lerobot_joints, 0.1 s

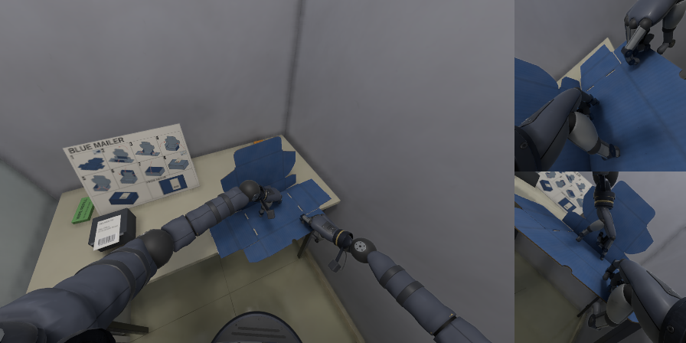R joints 2 39 -32 91 94 -17 -64, 485 -179 -4, 34 30 -89, 66 60 45, 31, tips 16 15 107, 16 79 108, 6 44 74, -10 40 66, -22 39 60. L joints 40 10 -59 70 38 -49 -7, 567 -33 14, 6 4 -100, -61 79 0, 64, tips 19 9 123, 15 -98 126, 6 -44 75, -10 -40 66, -21 -39 60. Torso joints 772. Base. Camera 127 5 704, 69 4 -73, 5 -100 0
{"right_j1.pos": 1.7, "right_j2.pos": 39.5, "right_j3.pos": -31.9, "right_j4.pos": 90.5, "right_j5.pos": 93.6, "right_j6.pos": -17.3, "right_j7.pos": -64.4, "right_grip.pos": 32, "right_thumb_x.pos": 16.0, "right_thumb_y.pos": 15.3, "right_thumb_z.pos": 107.5, "right_index_x.pos": 15.9, "right_index_y.pos": 78.9, "right_index_z.pos": 108.5, "right_middle_x.pos": 6.1, "right_middle_y.pos": 43.7, "right_middle_z.pos": 74.0, "right_ring_x.pos": -9.7, "right_ring_y.pos": 40.2, "right_ring_z.pos": 65.7, "right_little_x.pos": -21.7, "right_little_y.pos": 39.2, "right_little_z.pos": 59.5, "left_j1.pos": 39.7, "left_j2.pos": 10.3, "left_j3.pos": -59.3, "left_j4.pos": 69.5, "left_j5.pos": 38.4, "left_j6.pos": -48.8, "left_j7.pos": -6.8, "left_grip.pos": 67, "left_thumb_x.pos": 19.1, "left_thumb_y.pos": 8.9, "left_thumb_z.pos": 122.8, "left_index_x.pos": 14.5, "left_index_y.pos": -97.6, "left_index_z.pos": 126.0, "left_middle_x.pos": 6.3, "left_middle_y.pos": -43.5, "left_middle_z.pos": 74.7, "left_ring_x.pos": -9.9, "left_ring_y.pos": -40.1, "left_ring_z.pos": 66.3, "left_little_x.pos": -21.4, "left_little_y.pos": -38.9, "left_little_z.pos": 59.9, "t1.pos": 772.1, "forward.pos": 0.0, "left.pos": 0.0, "turn_left.pos": 0.0}

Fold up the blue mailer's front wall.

{"right_j1.pos": 5.1, "right_j2.pos": 38.2, "right_j3.pos": -33.9, "right_j4.pos": 88.8, "right_j5.pos": 90.1, "right_j6.pos": -17.3, "right_j7.pos": -60.2, "right_grip.pos": 33, "right_thumb_x.pos": 15.9, "right_thumb_y.pos": 15.1, "right_thumb_z.pos": 107.4, "right_index_x.pos": 15.6, "right_index_y.pos": 78.4, "right_index_z.pos": 108.0, "right_middle_x.pos": 6.1, "right_middle_y.pos": 43.7, "right_middle_z.pos": 74.1, "right_ring_x.pos": -9.8, "right_ring_y.pos": 40.2, "right_ring_z.pos": 66.2, "right_little_x.pos": -21.4, "right_little_y.pos": 39.1, "right_little_z.pos": 59.9, "left_j1.pos": 39.8, "left_j2.pos": 9.7, "left_j3.pos": -59.7, "left_j4.pos": 67.7, "left_j5.pos": 38.4, "left_j6.pos": -49.3, "left_j7.pos": -6.9, "left_grip.pos": 64, "left_thumb_x.pos": 18.4, "left_thumb_y.pos": 7.5, "left_thumb_z.pos": 123.4, "left_index_x.pos": 15.5, "left_index_y.pos": -99.6, "left_index_z.pos": 125.0, "left_middle_x.pos": 6.3, "left_middle_y.pos": -43.5, "left_middle_z.pos": 74.6, "left_ring_x.pos": -10.0, "left_ring_y.pos": -40.0, "left_ring_z.pos": 65.7, "left_little_x.pos": -21.2, "left_little_y.pos": -38.7, "left_little_z.pos": 59.9, "t1.pos": 771.6, "forward.pos": 0.0, "left.pos": 0.0, "turn_left.pos": 0.0}
